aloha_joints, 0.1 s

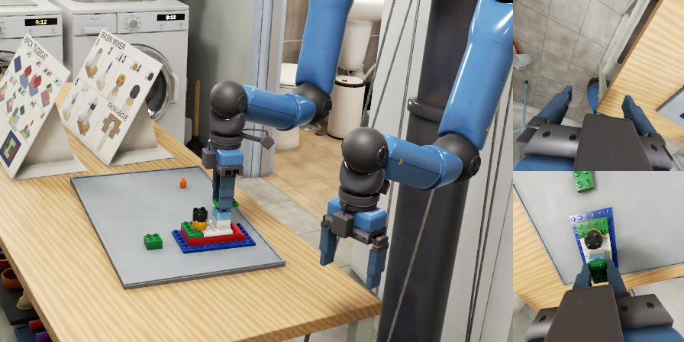R joints -8 2 108 0 -110 32, 440 -162 103, 0 0 -100, -40 -92 0, 31. L joints 2 11 101 0 -113 -2, 496 230 130, 0 0 -100, 0 -100 0, 94. Torso joints 769. Base. Camera 1514 973 808, -67 -65 -38, -71 70 7
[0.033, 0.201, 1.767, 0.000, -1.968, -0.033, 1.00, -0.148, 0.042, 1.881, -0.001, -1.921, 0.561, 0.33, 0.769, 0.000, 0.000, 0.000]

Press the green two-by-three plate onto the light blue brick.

[0.033, 0.201, 1.767, 0.000, -1.968, -0.033, 1.00, -0.148, 0.042, 1.874, -0.001, -1.914, 0.561, 0.21, 0.769, 0.000, 0.000, 0.000]
